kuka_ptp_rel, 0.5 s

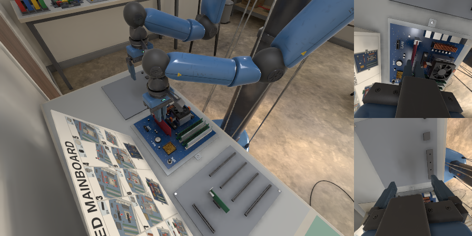R joints 11 -1 114 0 -112 79, 411 -279 126, 0 0 -100, -100 0 0, 94. L joints -34 21 78 0 -99 -56, 480 -54 89, 0 0 -100, -100 0 0, 11. Torso joints 786. Base. Camera 675 271 556, -40 -47 -78, -78 62 3

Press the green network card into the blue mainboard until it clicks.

R: PTP_REL {A1 -0.09, A2 0.04, A3 -0.03, A4 -0.03, A5 -0.02, A6 0.08}
L: PTP_REL {A1 7.18, A2 -4.30, A3 10.27, A4 0.07, A5 -5.92, A6 -7.16}
L: GRIP(13.5)
